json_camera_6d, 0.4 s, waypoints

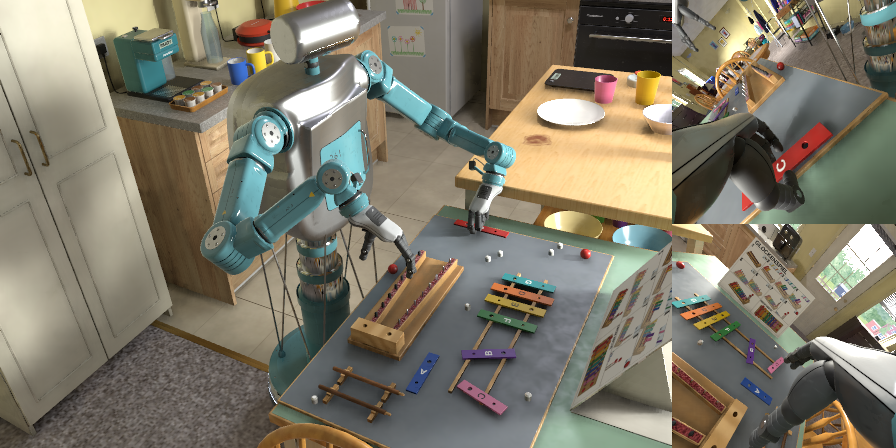R 109 82 1408, 9 83 54, 83 23 -50, 96, tips 15 -12 123, 21 106 124, 4 106 125. L 414 16 1914, 9 83 54, 55 -50 67, 19, tips 16 -23 106, 17 -71 107, 6 -43 74. Base. Camera 1098, -9 -83 -54
{"right": {"position": [0.109, 0.082, 1.408], "rotation": [0.544, -0.500, 0.674, 0.834, 0.232, -0.501], "gripper": 0.096, "thumb": [0.015, -0.012, 0.123], "index": [0.021, 0.106, 0.124], "middle": [0.004, 0.106, 0.125]}, "left": {"position": [0.414, 0.016, 1.914], "rotation": [-0.832, -0.235, 0.502, 0.547, -0.498, 0.673], "gripper": 0.019, "thumb": [0.016, -0.023, 0.106], "index": [0.017, -0.071, 0.107], "middle": [0.006, -0.043, 0.074]}, "base": [0.000, 0.000, 0.000]}

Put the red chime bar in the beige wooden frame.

{"right": {"position": [0.109, 0.082, 1.408], "rotation": [0.544, -0.500, 0.674, 0.834, 0.232, -0.501], "gripper": 0.096, "thumb": [0.015, -0.012, 0.123], "index": [0.021, 0.106, 0.124], "middle": [0.004, 0.106, 0.125]}, "left": {"position": [0.414, 0.016, 1.914], "rotation": [-0.830, -0.237, 0.505, 0.550, -0.497, 0.671], "gripper": 0.010, "thumb": [0.017, -0.028, 0.106], "index": [0.018, -0.063, 0.107], "middle": [0.006, -0.043, 0.074]}, "base": [0.000, 0.000, 0.000]}
